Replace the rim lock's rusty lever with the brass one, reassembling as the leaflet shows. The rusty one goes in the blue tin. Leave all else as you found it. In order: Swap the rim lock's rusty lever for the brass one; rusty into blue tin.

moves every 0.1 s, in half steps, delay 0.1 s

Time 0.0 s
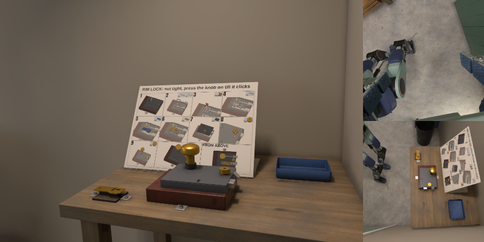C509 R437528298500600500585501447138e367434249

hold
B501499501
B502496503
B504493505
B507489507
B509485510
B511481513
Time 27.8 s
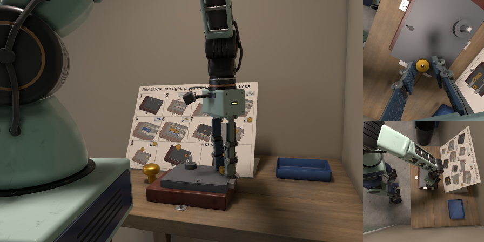C509 R520553416500600501458499591035e500420357

R498502500498546500500
R500502502500586500500
R500500500500604500500
R500500498500606500500
R500500500500604500500
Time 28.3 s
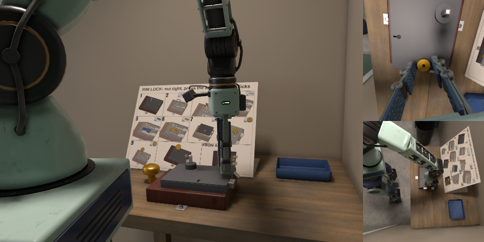C509 R520553416500600500521500598035e494418362

R498500500500604500500
R500500500500606500500
R500500500498606500500
R500502500498604500500
R500500500500604500500
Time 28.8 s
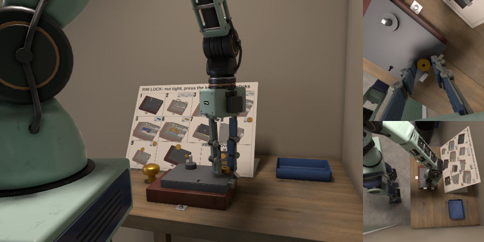C509 R520553416500600500594500535035e487417369

R500500500500606500500
R500500500500608500500
R500500500500606500500
R500500500500604498500
R500500500500606498500
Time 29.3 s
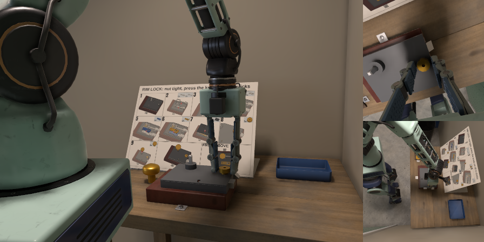C509 R520553416500600500580500440035e481416374

R500500500500604500500
R500500500500606500500e483504516
R500502500500606500500
R500502500500606500500
R500500500500604500500
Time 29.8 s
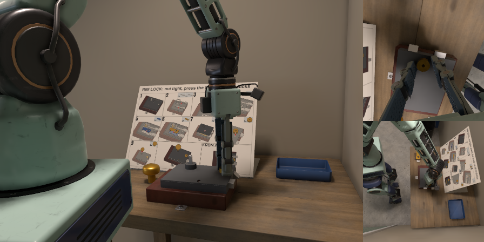C509 R520553416500600500491500400035e475417380

R500500500500604500500
R500500500500606500500
R500500500500606500500
R500500500500606500500
R500502500500606500500
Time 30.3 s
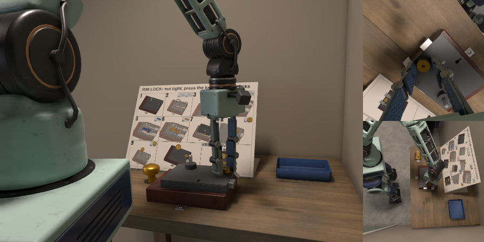C509 R520553416500600500412500453035e469419386

R500502500498600500500
R500500500498560500500
R500500500500520500500
R500500500
hold
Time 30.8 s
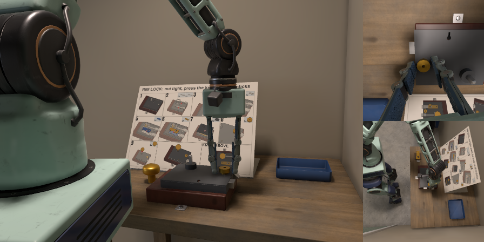C509 R520553416499600500400499510035e465420389

R500500500500500498479
R500500500
hold
hold
hold
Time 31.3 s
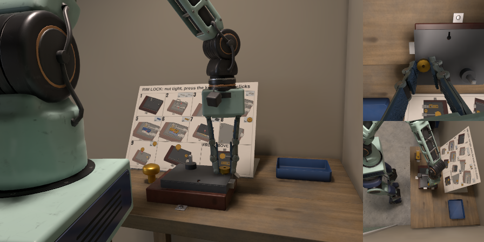C509 R520553416500600500400500510025e465420390

hold
R500500500500492500500
R500498500500454502500
R500498500500416502500
R500496500500396500500
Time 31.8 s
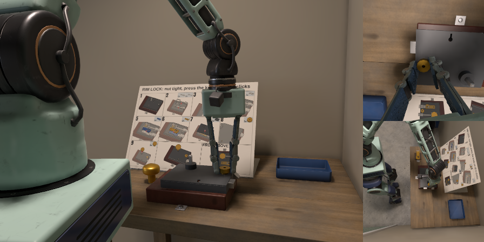C509 R520553416500600500401500486025e467419387

R500494500500396502500
R500494500500396502500
R500494500500394502500
R500494500500396500500
R500494500500392500500
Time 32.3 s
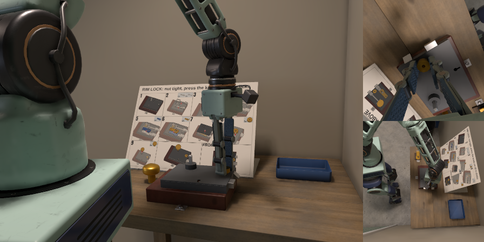C509 R520553416500600500458500409025e474417381

R500494498500392500500
R500494498500396502500
R500494498499396502500
R500494498500394500500
R500494498500394500500e526496473
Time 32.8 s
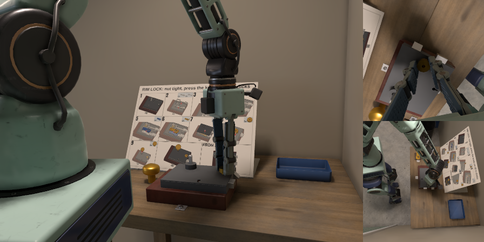C509 R520553416500600500554500416025e480416375

R500494498500394500500
R500494498500396500500
R500494498500394500500
R500494498500396500500
R500494498500394500500
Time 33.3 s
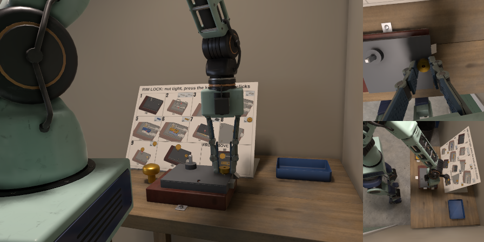C509 R520553416500600500600500501025e487416369

R500494498500392500500
R500494498500394500500
R500494498500394500500
R500494498500394500500
R500494498500396500500
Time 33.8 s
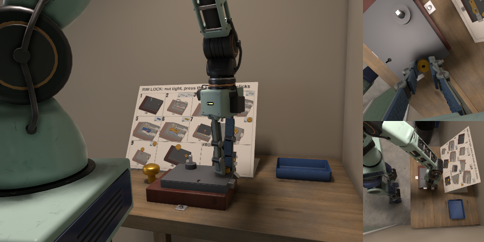C509 R520553416500600500552500586025e493418363

R500494498500396500500
R500494498500396500500
R500494500500400500500
R500494500500440500500
R500494500500478500500
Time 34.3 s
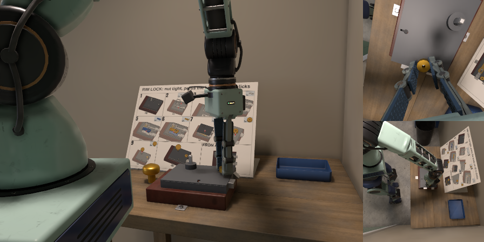C509 R520553416500600500462500592025e499420358

hold
hold
R500494500500500500510
hold
hold
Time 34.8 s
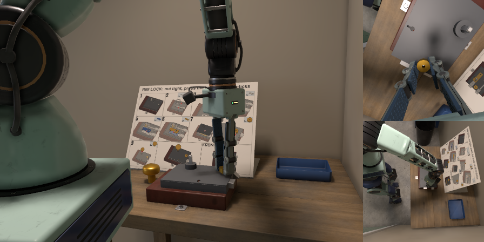C509 R520553416500600500458500591027e499420358

hold
R500502498500508500500
R500502498500546500500
R498502500500586500500
R498502500500602500500
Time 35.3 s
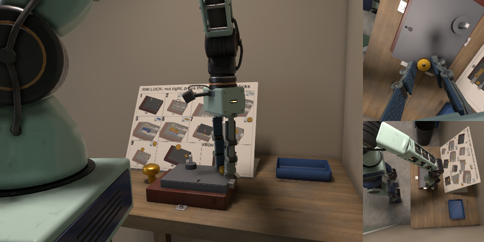C509 R520552416500600500481500598035e497419360

R500500500500606500500
R500500498500608500500
R500500500500604500500
R500500500500606500500
R500500500498606500500
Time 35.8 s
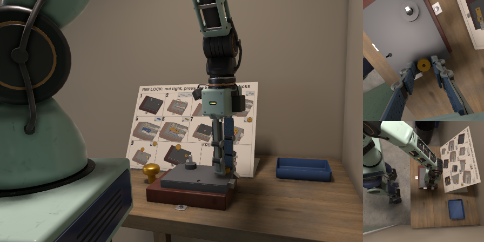C509 R520553416500600501573499569035e489417366

R500500500498604500500
R500500502500606500500
R500500500500606500500e483498514
R500500500500606500500
R502500500500604500500
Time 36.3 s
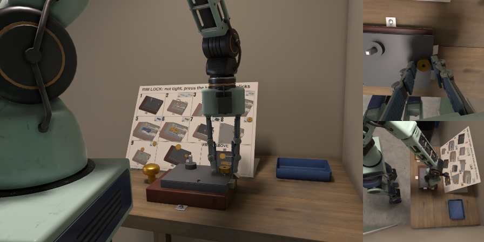C509 R520553416500600500597500476035e484416372

R500500500500606500500
R500500500500606500500
R500500500500604500500
R500500500498606500500
R500500500498606500500
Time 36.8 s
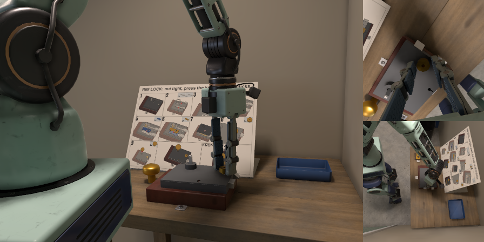C509 R520553416500600500531500405035e478416378

R500502500500604498500
R500502500500604498500
R498500500500604500500
R500500500500606500500
R500500500500606500500
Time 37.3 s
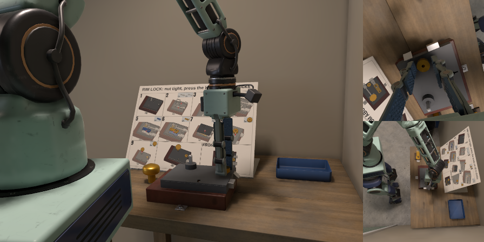C509 R520553416500600500437500423035e471418384

R500500500500606500500
R500502500500604500500
R500502500498598499500
R500500500498562499500
R500500500500520500500
